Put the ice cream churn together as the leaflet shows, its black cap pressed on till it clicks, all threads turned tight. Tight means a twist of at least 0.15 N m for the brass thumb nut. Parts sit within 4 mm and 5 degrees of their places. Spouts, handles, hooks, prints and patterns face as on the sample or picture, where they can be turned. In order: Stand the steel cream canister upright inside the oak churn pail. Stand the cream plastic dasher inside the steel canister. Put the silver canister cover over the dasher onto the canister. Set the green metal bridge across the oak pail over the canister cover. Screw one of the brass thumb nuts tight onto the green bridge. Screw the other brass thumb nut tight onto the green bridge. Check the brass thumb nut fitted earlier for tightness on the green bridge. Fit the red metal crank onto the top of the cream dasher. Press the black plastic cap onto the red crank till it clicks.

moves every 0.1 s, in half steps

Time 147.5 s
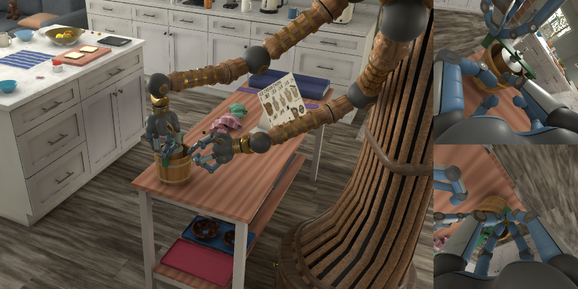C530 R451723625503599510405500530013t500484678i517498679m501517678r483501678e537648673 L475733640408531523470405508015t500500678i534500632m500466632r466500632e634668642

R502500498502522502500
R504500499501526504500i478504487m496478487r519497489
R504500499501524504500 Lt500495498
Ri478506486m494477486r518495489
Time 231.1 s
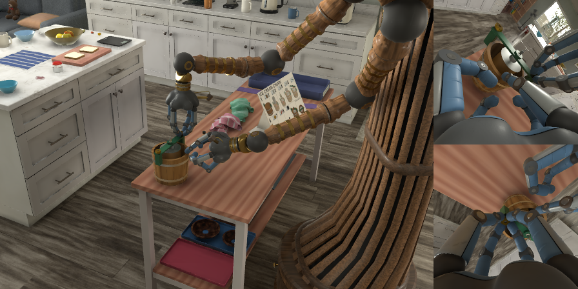C530 R463723665496599491445490417014t500482679i517498678m502517679r483502680e558667719 L473733642408531523470405508015t500500679i534500632m500466632r466500632e631668642

hold
Ri481505488m494480488r522492487
Rt500516490i478505486m495478486r524492485
Rt500518489i476505484m496475484r526492483
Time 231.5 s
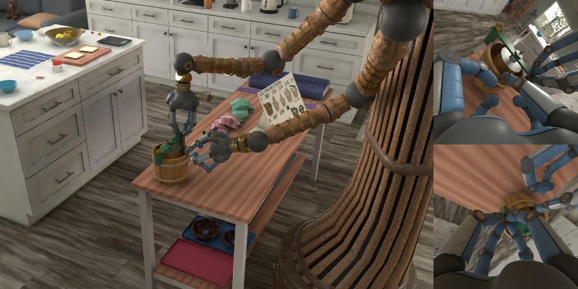C530 R463723665496600491442490419014t500483679i517499678m500516679r483501680e558667719 L473733642408531523470405508015t500500679i534500632m500466632r466500632e631668642

R500498498500498500500t500509495i487502493m498487493r514496492
R500498498500492502500t500500501i500499500m501500500r500501500
R502498498500488502500t500499500i501499500m500501500r499503500
R502498498500486500500t500499500i501500500m500502500r498502500 Lt500495497
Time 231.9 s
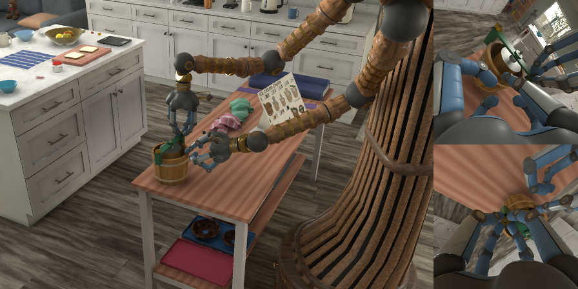C530 R463723665495599491446490416017t500481680i519499679m500518679r482500680e558667719 L473733642408531523470405508015t500500679i534500632m500466632r466500632e631668642

R500500498500486500500t500498499i502500499m500502499r498501499
R500500498500486502500t500497499i502500499m500502499r498501499
R502498498502482502500t500495500i506500500m500505500r494500500
R502498498502476502500t500496500r495500500
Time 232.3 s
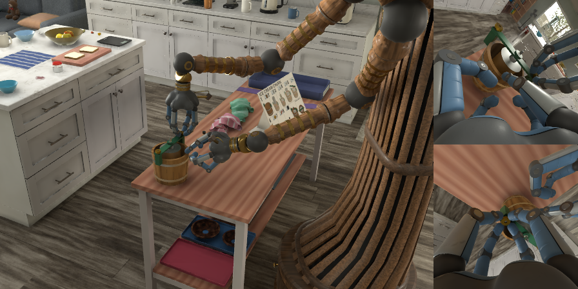C530 R463723665496599491457490410023t500478679i522499678m500521678r479501679e557666720 L473733642408531523470405508015t500500679i534500632m500466632r466500632e631668642

R502498498501472504500t500498500i503501501r497499500
R502498500501470504500i500501500
R502498500502476502500t500501500
R502498500500488500500i499500500
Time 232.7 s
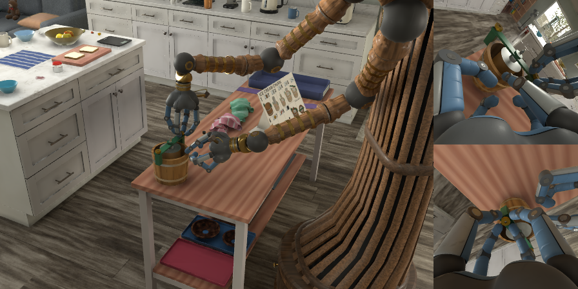C530 R463723665495599491476490403028t500476679i524500679m500524679r476500679e557665722 L473733642408531523470405508015t500500679i534500632m500466632r466500632e631668642

hold
hold
hold
R501500496t500506500i495500500m500495500r506500500
hold
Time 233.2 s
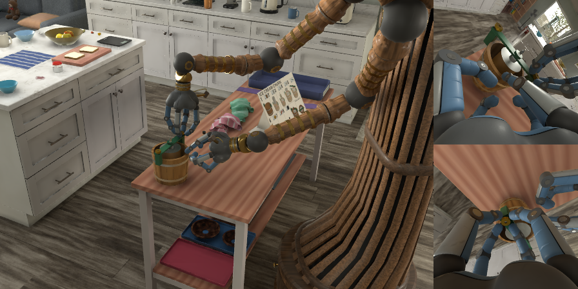C530 R463723665496599490478490403026t500477679i523500679m500523679r477500679e557665722 L473733642408531523470405508015t500500679i534500632m500466632r466500632e631668642

Rt500506500i495500500m500495500r506500500 Lt500494496
Rt500501499i495500499m500494499r506500499
Rt500500499i494500500m500494500r504500500
Rt500503499i498500499m500499499r502500499
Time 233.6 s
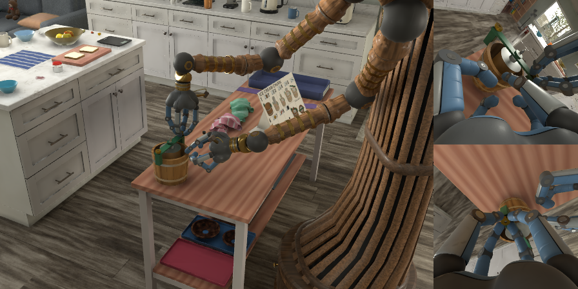C530 R463723665496599490478489403018t500479680i519500680m500518680r482500680e557665722 L472733642408531523470405508015t500500679i534500632m500466632r466500632e631668642

R502500498t500512495i488500493m500489493r513500492
Rt500520489i476500484m500478485r525500484
Rt500524485i469500478m500469479r532499477 Lt500494497
Rr531499479
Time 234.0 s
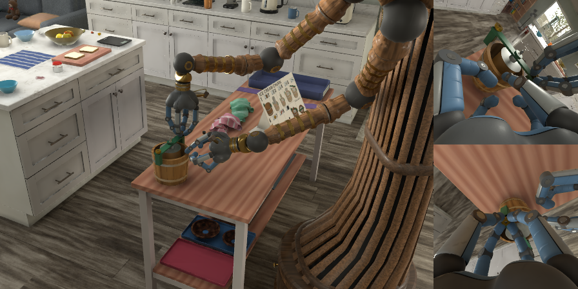C530 R463723665496599490478490403014t500483679i518500678m501517678r483501679e557665722 L472733642408531523470405508015t500500679i534500632m500466632r466500632e631668642

hold
Rm498471480
Rr531498478
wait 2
R502498498500506500500
R502498498500512500500e498498502
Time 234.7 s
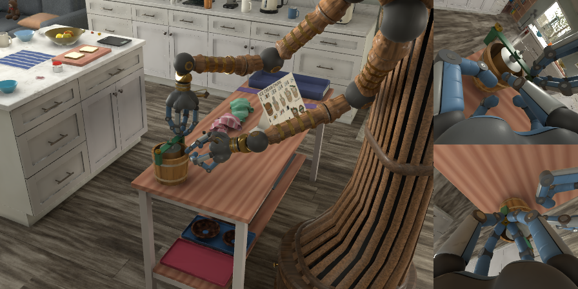C530 R463723665495599491475490404014t500483679i518500678m501517678r483501679e557665722 L473733642408531523470405508015t500500679i534500632m500466632r466500632e631668642

R502498498500512500500
R502496498498512498500
R502496498498514498500
R500496498500512500500t500522487i470502480m496471481r531496479
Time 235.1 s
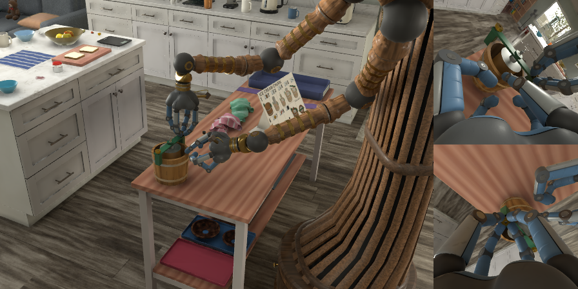C530 R463723665496599490466490407014t500483679i517498678m502517678r484502678e557665722 L472733642408531523470405508015t500500679i534500632m500466632r466500632e631668642

R500496498500510500500
R500496498500508500500
R502498498500506500500i470504479m495471480
Rr530494480
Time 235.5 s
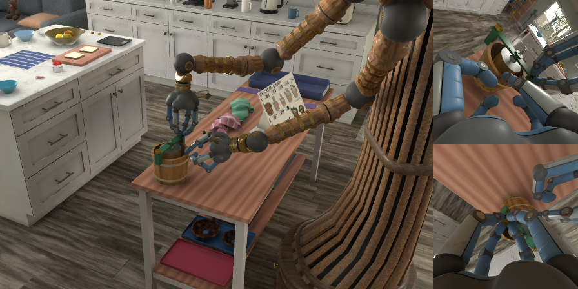C530 R463723665496599491461490408014t500483679i518498678m502517678r484502678e557666721 L472733642408531523470405508015t500500679i534500632m500466632r466500632e631668642

R502498498500500500500 L502498498
hold
hold
Ri470505479m494471480r530493479
Lt500496497
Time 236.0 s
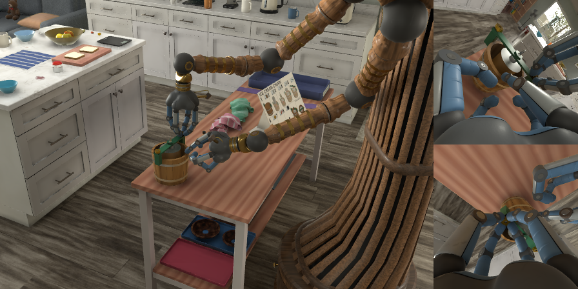C530 R464723665496600491462490408014t500483679i518499678m502517678r484502678e557666721 L472732642408531523470405508014t500499678i534500632m500466632r466500632e631668642

hold
R500498498500506500500
R500498500500514500500
R500498500498520500500
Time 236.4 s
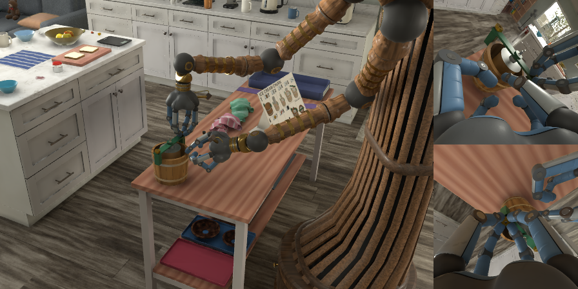C530 R464723665496600491458490410014t500483679i517500678m500517678r484500678e557666721 L472732642408531523470405508014t500499678i534500632m500466632r466500632e631668642

R500498500498520500500
R500498500498514500500 Lt500496498
R500498498500508500500
hold
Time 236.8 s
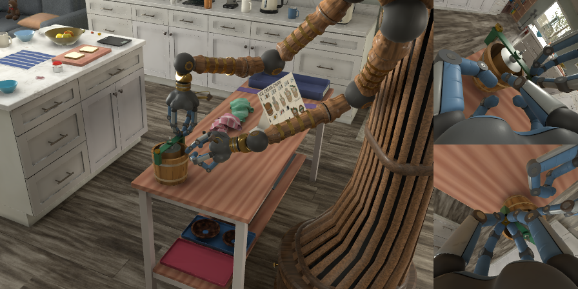C530 R463723665495599491450490414014t500483679i518500678m500517678r484501678e558667720 L472732642408531523470405508014t500499678i534500632m500466632r466500632e631668642

Lt500497499
Rt501520488i472503481m497474483r527497482
R500498498500498500500t500509495i487502493m498487493r513498493
R500498498500492502500t500499500i500500501m500500501r500499500 L502502498t500498498
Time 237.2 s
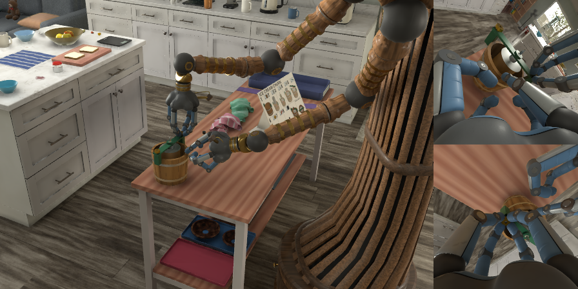C530 R463723665495599491451490414014t500483679i518500678m500517678r484501678e558666720 L473732642408531523470405508014t500499679i534500632m500466632r466500632e631668642

R502498498500490502500t500499500i501500500m500501500r499500500
R502498498500490502500t500499500i501500500m500502500r498500500
R502498498500492500500t500498499i502500499m500502499r499500499 L500502498
R502496498500494500500t500497499i503500499m500503499r497500499
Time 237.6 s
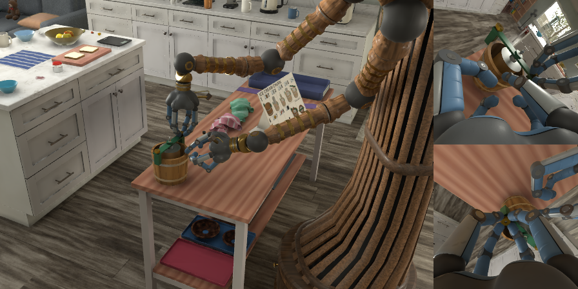C530 R463723665495599491457489410020t500480679i520500679m501520679r481501679e558666721 L472733642408531523470405508015t500501679i534500632m500466632r466500632e631668642

R502488498t500491500i509500500m500509500r490500500 Lt500496498
R501478496t500493500i507500500m500507500r491499500
R496466487500504500500m500505501r494499501 L502502498
R490454476502510498500
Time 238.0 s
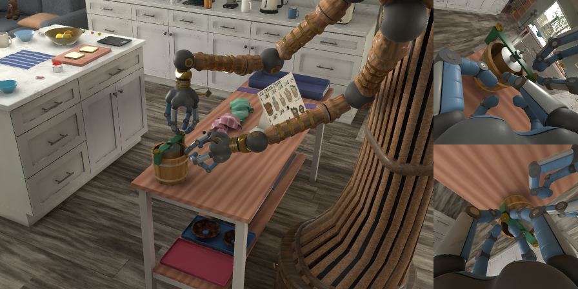C530 R463719664495599490458489410034t500473679i527500678m501527678r473500678e556665721 L472733642408531523470405508016t500501679i534500632m500466632r466500632e631668642

R481452463503526496500
R475460452505546493500m499501500 Lt500495498
R474470445507558493500
R474478443507564493500e452466442
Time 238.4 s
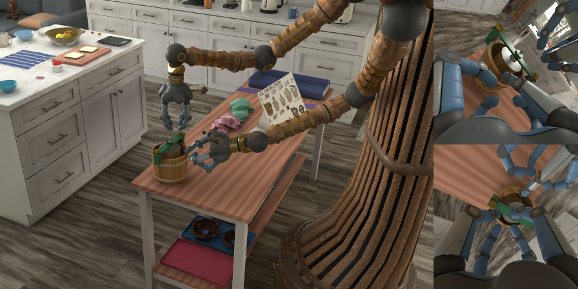C530 R458710655497600495432495427035t500472679i528500678m500528679r472500679e547659712 L472733642408531523470405508016t500501679i534500632m500466632r466500632e631668642

R474488447507566495500 Lt500496498
R473494449509566495500 Lt500497498
R475500450509564497500
R476502448508564499500
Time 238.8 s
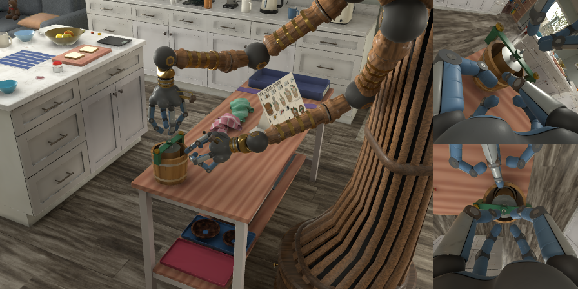C530 R452709644501600502405502469036t500472679i528500678m500528679r472500679e538652698 L472733642408531523470405508016t500501680i534500632m500466632r466500632e631668642

R476510448510566500500 Lt500494497
R472516445510564500500 Lt500494496
R474530447510554502500
R477540452508542503500 Lt500494496
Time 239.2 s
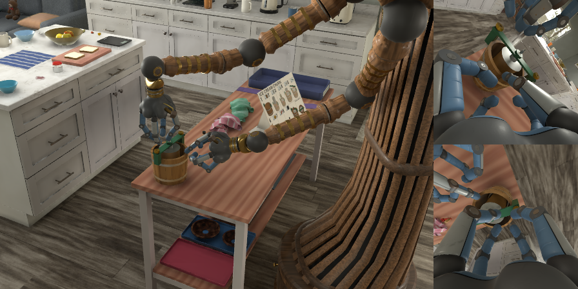C530 R446713633505600508401504516036t500472679i528500678m500528679r473500679e532643680 L472733642408531523470405508016t500501679i534500632m500466632r466500632e631668642

R485540467503524505500
R493532483501508504500
R497524495 Lt500493496
R500516498
